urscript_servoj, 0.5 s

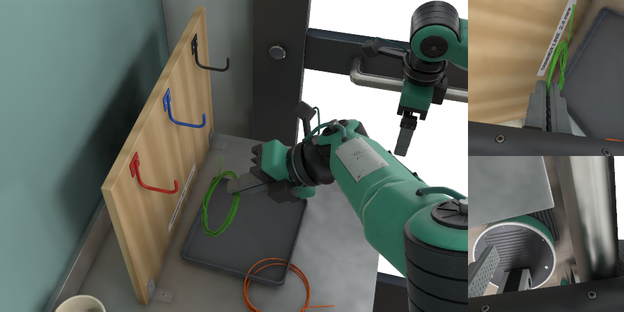R joints 4 13 -2 103 14 -107 5, 483 -312 980, 0 1 -100, 0 -100 -1, 110. L joints 66 -7 -118 53 21 -60 31, 727 -78 987, 79 10 -61, -57 -25 -78, 2. Torso joints 930. Camera 530 454 1728, 23 -61 -76, -94 -33 -2
servoj([0.0785, 0.2287, -0.0377, 1.7969, 0.2483, -1.8598, 0.0897]) # right
rq_move(0) # right
servoj([1.1532, -0.1258, -2.0601, 0.9298, 0.3671, -1.0463, 0.5442]) # left
rq_move(250) # left
set_torso([0.930])

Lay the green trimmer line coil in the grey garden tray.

servoj([1.1421, -0.1337, -2.0672, 0.9002, 0.3673, -1.0528, 0.5277]) # left
rq_move(255) # left
